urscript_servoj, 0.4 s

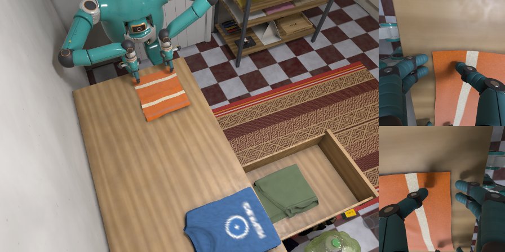R joints 95 58 -74 130 -100 86 95, 372 -113 828, 4 0 -100, -100 2 -4, 45, tips 0 -32 146, 12 30 147, -12 30 147. L joints 129 53 -112 129 -90 57 98, 368 93 828, 3 0 -100, 100 0 3, 44, tips 0 31 146, 12 -30 147, -12 -30 147. Torso joints 409. Base. Camera 1502 -203 2103, -48 17 -86, 38 93 -2
servoj([1.6658, 1.0209, -1.2914, 2.2752, -1.7430, 1.5036, 1.6526]) # right
rq_move(165) # right
set_thumb([0.000, -0.032, 0.146]) # right
set_index([0.012, 0.030, 0.147]) # right
set_middle([-0.012, 0.030, 0.147]) # right
servoj([2.2532, 0.9286, -1.9529, 2.2470, -1.5789, 0.9942, 1.7096]) # left
rq_move(165) # left
set_thumb([0.000, 0.031, 0.146]) # left
set_index([0.012, -0.030, 0.147]) # left
set_middle([-0.012, -0.030, 0.147]) # left
set_torso([0.409])
set_base([0.000, 0.000, 0.0000])

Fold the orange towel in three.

servoj([1.6539, 1.0129, -1.2992, 2.2759, -1.7528, 1.5002, 1.6591]) # right
rq_move(164) # right
servoj([2.2386, 0.9233, -1.9576, 2.2458, -1.5898, 0.9876, 1.7136]) # left
rq_move(166) # left
set_thumb([0.000, 0.032, 0.146]) # left
set_middle([-0.012, -0.031, 0.147]) # left
set_base([0.000, 0.000, -0.0001])
